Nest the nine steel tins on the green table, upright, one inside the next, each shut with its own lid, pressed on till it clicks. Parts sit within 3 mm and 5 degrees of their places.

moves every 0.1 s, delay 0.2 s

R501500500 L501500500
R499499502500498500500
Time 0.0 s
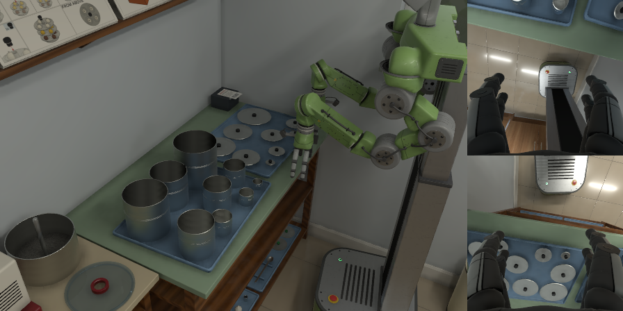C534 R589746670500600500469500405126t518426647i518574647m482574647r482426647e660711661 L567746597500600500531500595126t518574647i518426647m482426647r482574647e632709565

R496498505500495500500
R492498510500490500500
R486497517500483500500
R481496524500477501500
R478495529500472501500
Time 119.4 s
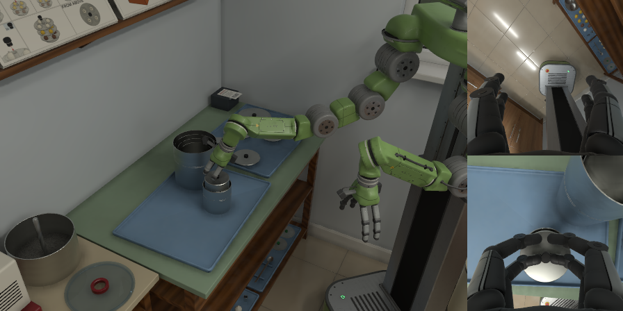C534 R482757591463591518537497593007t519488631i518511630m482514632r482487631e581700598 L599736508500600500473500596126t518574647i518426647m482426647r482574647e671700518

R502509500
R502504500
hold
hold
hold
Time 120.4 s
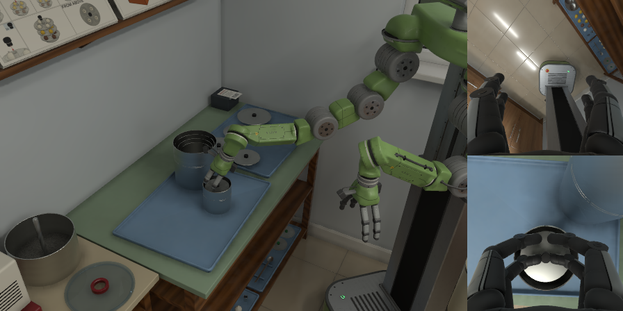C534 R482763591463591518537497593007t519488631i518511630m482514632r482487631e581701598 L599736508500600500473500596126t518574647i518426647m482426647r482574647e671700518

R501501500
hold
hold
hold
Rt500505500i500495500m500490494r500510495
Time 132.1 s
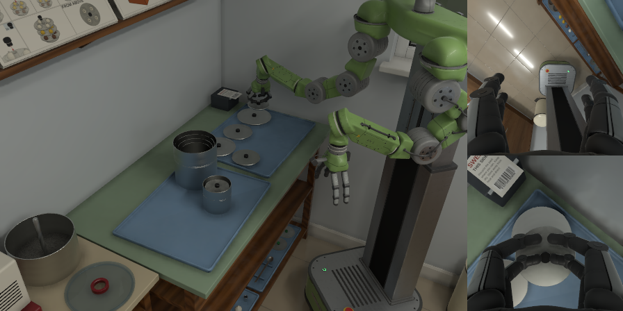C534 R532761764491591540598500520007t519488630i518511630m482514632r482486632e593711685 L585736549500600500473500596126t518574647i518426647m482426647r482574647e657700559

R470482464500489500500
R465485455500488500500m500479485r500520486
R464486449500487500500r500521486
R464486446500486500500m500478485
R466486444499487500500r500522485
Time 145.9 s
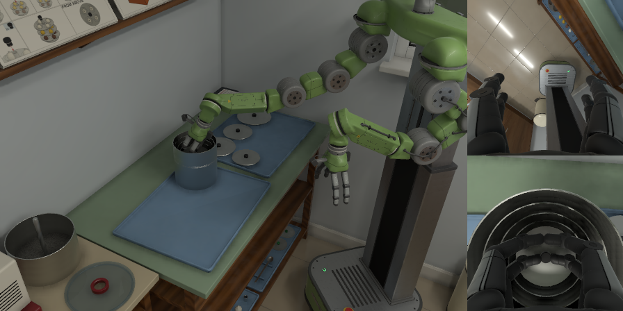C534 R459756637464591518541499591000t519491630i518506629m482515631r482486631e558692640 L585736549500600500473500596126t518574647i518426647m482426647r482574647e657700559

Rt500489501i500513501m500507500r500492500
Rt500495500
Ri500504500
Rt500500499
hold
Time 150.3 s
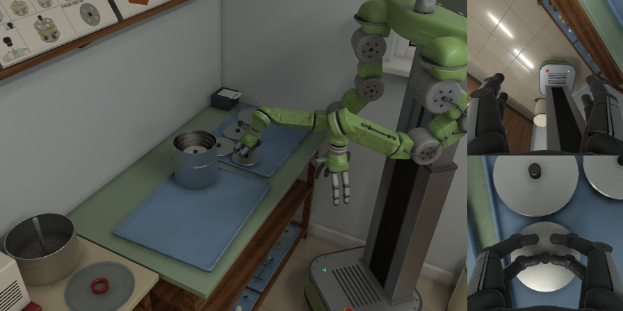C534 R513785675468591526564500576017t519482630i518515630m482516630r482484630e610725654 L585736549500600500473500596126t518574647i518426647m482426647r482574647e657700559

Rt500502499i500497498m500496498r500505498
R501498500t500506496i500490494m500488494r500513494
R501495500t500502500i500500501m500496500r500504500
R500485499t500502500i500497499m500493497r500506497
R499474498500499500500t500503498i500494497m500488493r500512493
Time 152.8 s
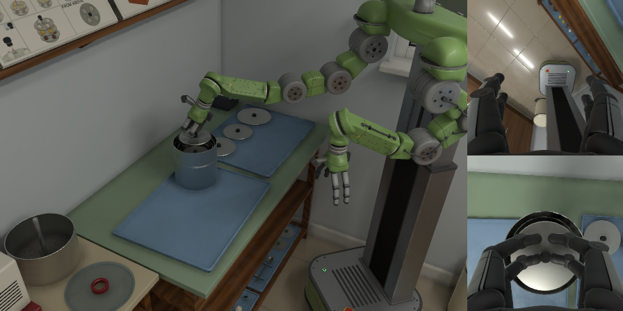C534 R459736637463591517541499591008t519488630i518512631m482515632r482486632e558688641 L585736549500600500473500596126t518574647i518426647m482426647r482574647e657700559

R502500500m500486491r500513492
R501504500r500514492
R501509500m500485491
R501513500m500485490r500515491
R501517500m500484490
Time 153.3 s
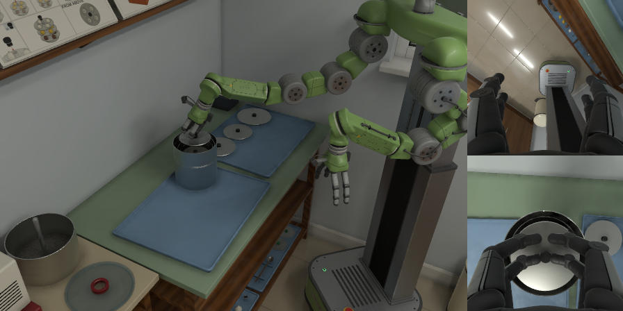C534 R459738637463591517540500591008t519488630i518512631m482515632r482486632e558689641 L585736549500600500473500596126t518574647i518426647m482426647r482574647e657700559

R502520500
R502521500m500483489r500516490
R501516500
R501511500m500482488r500517490
R501507500r500517489
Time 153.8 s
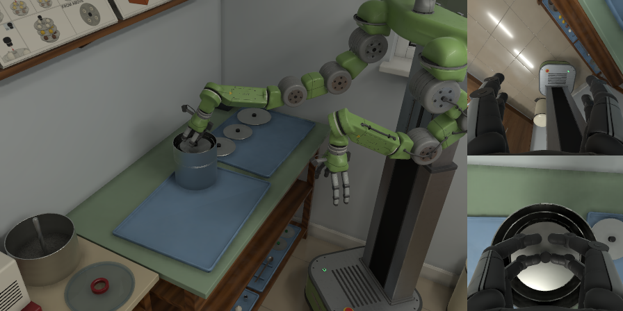C534 R459748637463591517541499591008t519488630i518512631m482515632r482485632e559692641 L585736549500600500473500596126t518574647i518426647m482426647r482574647e657700559

R502506500r500518489
R501504500m500481487
R501505500r500519488
R502507500m500480487
R502509501m500479487
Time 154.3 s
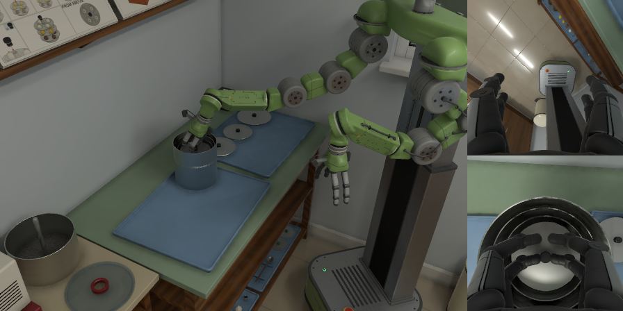C534 R459752637462591517540500591008t519488630i518512631m482515631r482485632e558692641 L585736549500600500473500596126t518574647i518426647m482426647r482574647e657700559

R501511501m500479486r500520488
R501513501m500478486
R502515501r500521488
R502517501m500477487r500521488
Rm500476487r500522488
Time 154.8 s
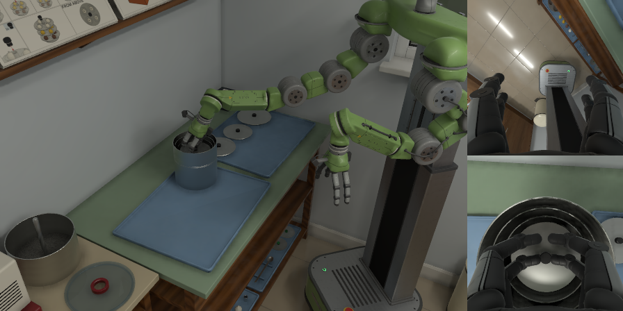C534 R459752637462591517540500592008t519488630i518512631m482516630r482485630e558692641 L586736549500600500473500596126t518574647i518426647m482426647r482574647e657700559

Rm500475487
R502512501m500474487
R503507501r500523489
R503503501m500473487
R503499500m500473486r500524488
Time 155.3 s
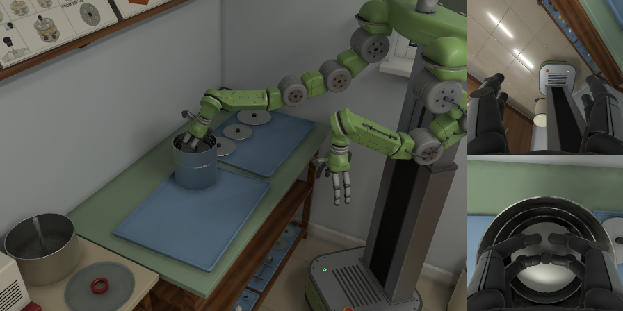C534 R459752637462591516540500592008t519488630i518512631m482516630r482485630e558692641 L586736549500600500473500596126t518574647i518426647m482426647r482574647e657700559

R502499500m500473485r500525487
R502500500500500501500r500525485
Rm500473482r500525484
Rr500525483
Rm500473481r500526482
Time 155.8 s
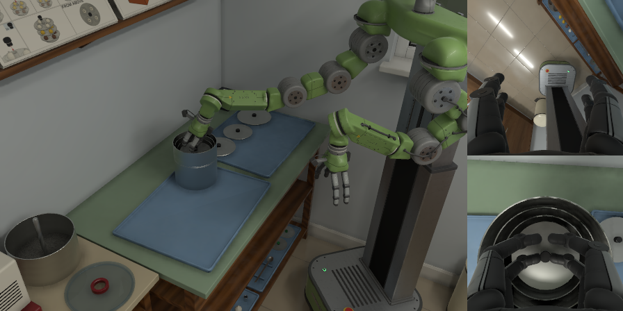C534 R459751637462591516540500592008t519488630i518512631m482514633r482485633e559693641 L585736549500600500473500596126t518574647i518426647m482426647r482574647e657700559

R501499500
R502497500m500473480r500526481
Rm500473479r500526480
Rr500527479
Rm500473478
Rm500473477r500527478
Rt500502500i500497500m500482488r500518488
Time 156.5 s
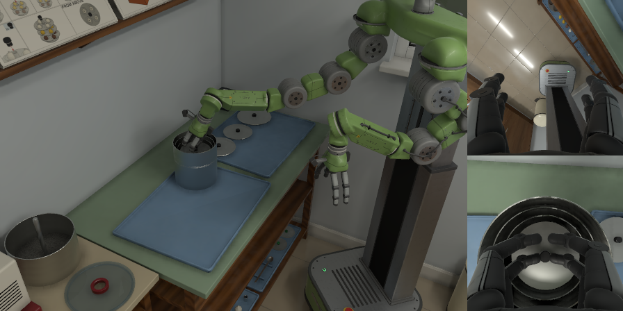C534 R459751637462591516540500592008t519488630i518512631m482514633r482485633e559693641 L585736549500600500473500596126t518574647i518426647m482426647r482574647e657700559

R501498500t500504500i500495500m500492495r500508495
R501499500t500504500i500495500m500495497r500505497
Rt500504500i500495500m500496497r500504497
Rt500503501i500496500
Rt500501500i500499499
Rt500500498i500497497m500493496r500507496
hold
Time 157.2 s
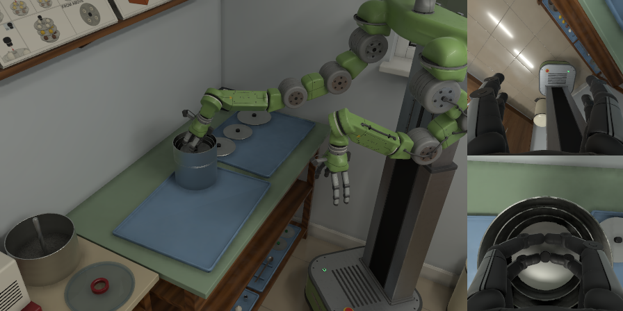C534 R459752637462591517540500591000t519493631i518506631m482515632r482485633e559693641 L585736549500600500473500596126t518574647i518426647m482426647r482574647e657700559

Rt500496499i500501499m500497497r500503497
R502498500500501500500t500490501i500510501m500503498r500497498
Rt500487501i500516501m500507498r500493498
Rt500489501m500508499r500492499
Rr500495500
hold
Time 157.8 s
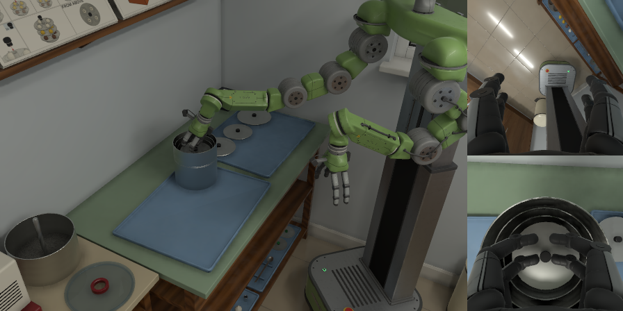C534 R459751637462591517541500591023t519480631i518519631m482520630r482480631e559693641 L585736549500600500473500596126t518574647i518426647m482426647r482574647e657700559

R501499500
Ri500501500
R501496500i500501500r500499500
R502490500
R502480501
R503470502
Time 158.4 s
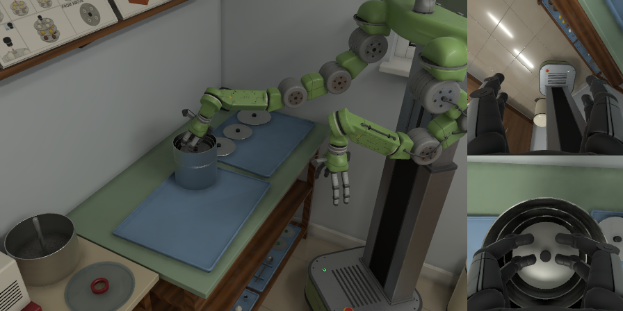C534 R459749637462591517541500591030t519477631i518522631m482523630r482477631e559692641 L585736549500600500473500596126t518574647i518426647m482426647r482574647e657700559

R505468507500502500500
R508474513500503500500
R512485523500504499500
R516495533500507499500
R521503544500509500500
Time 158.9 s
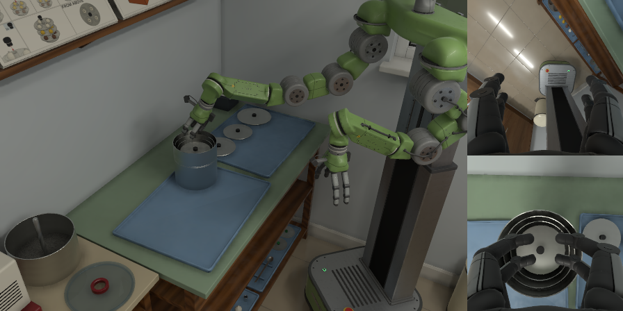C534 R462736643463591518544501590030t519477631i518523631m482523630r482477631e561692643 L585736549500600500473500596126t518574647i518426647m482426647r482574647e657700559

R526508552500510500500
R528512557500511499500
R528515557500512499500
R528520556500512500500
R527523554501511500500
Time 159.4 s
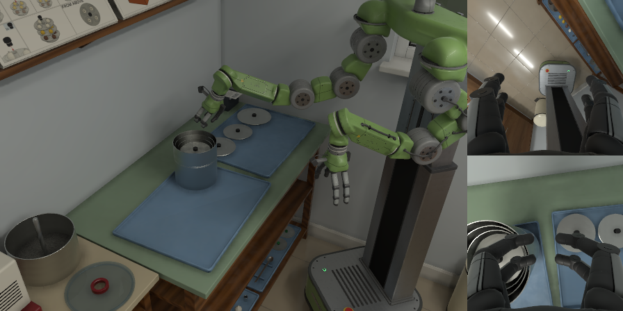C534 R476741671467591524561501579030t519477631i518523631m482523630r482477631e571702654 L585736549500600500473500596126t518574647i518426647m482426647r482574647e657700559

R527526553501511499500
R526528552501511499500
R526530552501511500500
R527530551500511500500
R527529551500510500500
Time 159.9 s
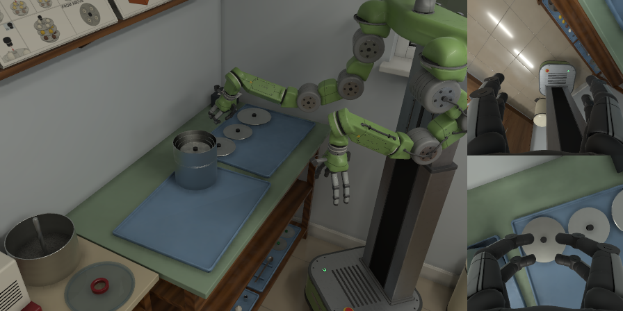C534 R490756700473591530576501565030t519477631i518523631m482523630r482477631e581710664 L585736549500600500473500596126t518574647i518426647m482426647r482574647e657700559

R526529551501510500500
R524529547501510500500
R521528539501509500500
R516528529501506500500
R510528518501504501500
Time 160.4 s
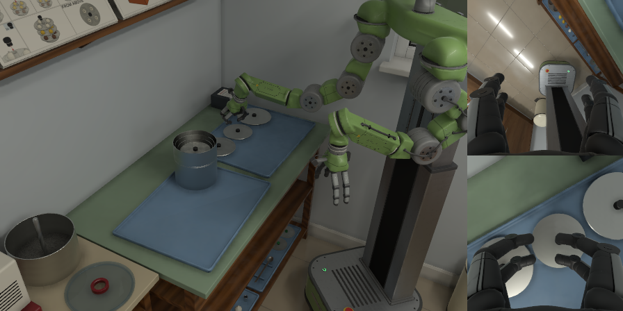C534 R503773727480592535587500550030t519477631i518523631m482523630r482477631e586714673 L585736549500600500473500596126t518574647i518426647m482426647r482574647e657700559

R505525509
R502517502
R501509499
R501504499500500500500
R501502499
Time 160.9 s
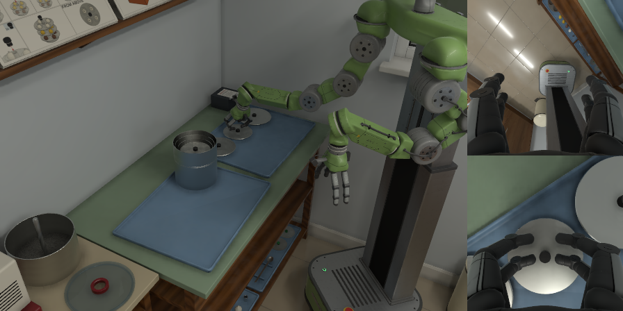C534 R506785732481591536588500547030t519477631i518523631m482523630r482477631e586715675 L585736549500600500473500596126t518574647i518426647m482426647r482574647e657700559

hold
hold
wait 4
R501498499
hold
R501499499
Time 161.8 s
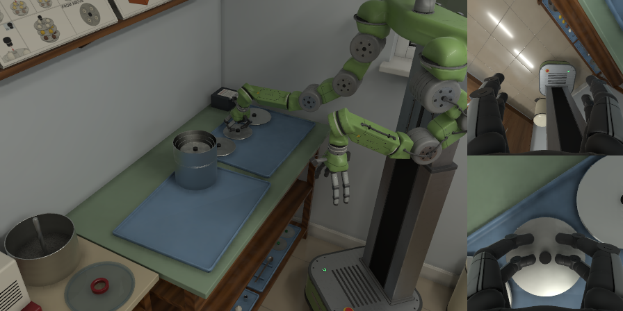C534 R506786732481591536589500546030t519477631i518523631m482523630r482477631e585715675 L585736549500600500473500596126t518574647i518426647m482426647r482574647e657700559

hold
Rt500503500i500497500m500497500r500503500
Rt500509500i500491500m500492500r500509500
R501500499t500501499i500498499m500498500r500502499
Rt500505497i500492496m500492497r500508496
Rt500501500i500496500m500496500r500504500
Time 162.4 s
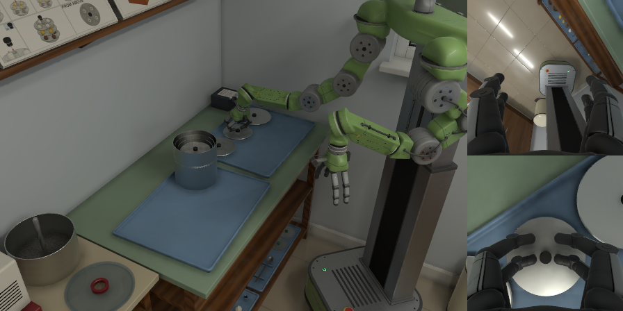C534 R505786732481591536589500546019t519483631i518518631m482518630r482482631e585715675 L585736549500600500473500596126t518574647i518426647m482426647r482574647e657700559

Rt500502501m500496501
Rt500502501i500498502m500501501r500498502
Rt500504500r500498500
Rt500501499i500496498m500496498r500504498
R501497500t500506496i500489494m500487494r500513494
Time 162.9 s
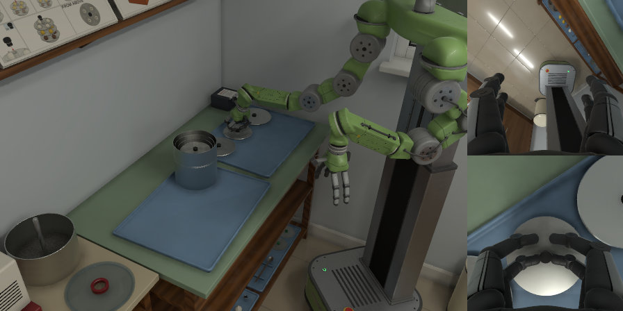C534 R506786732481591536589500547012t519485631i518513631m482516631r482484631e585715675 L585736549500600500473500596126t518574647i518426647m482426647r482574647e657700559

R501494500t500506496i500487493m500485493r500515493
R501487499i500492495m500486493r500514493
R500478497i500496498m500485492r500515492
R497469491500498500500t500498501i500502501m500491495r500510495
R494464484500496500500t500495502i500506503m500496498r500505498
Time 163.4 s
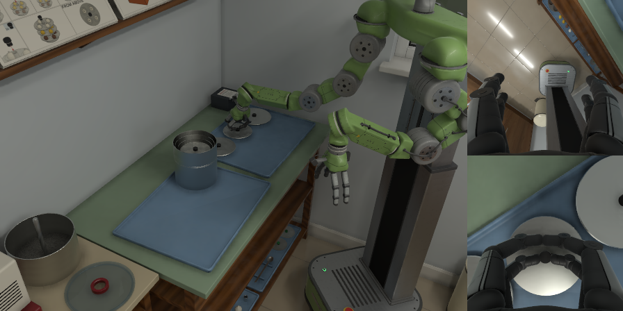C534 R506782732481591536589500547000t519491627i518504626m482515631r482484631e586715674 L585736549500600500473500596126t518574647i518426647m482426647r482574647e657700559

R488463473500495500500t500498503i500508505m500496500r500504500
R482465463500493500500r500505499
R479465456500491500500m500495499
R478465453500490499500m500494498r500506498
R477464451500490499500r500506497
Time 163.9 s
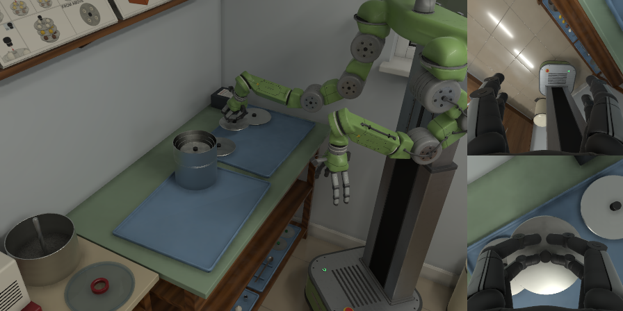C534 R499764718477591534584501555007t519488630i518511631m482515632r482485632e585713669 L585736549500600500473500596126t518574647i518426647m482426647r482574647e657700559

R477464451500490500500m500493497r500507497
R477464451499490500500m500492496r500508496
R477465451499490500500
R476468450500490500500m500491495r500509495
R476472448500490500500
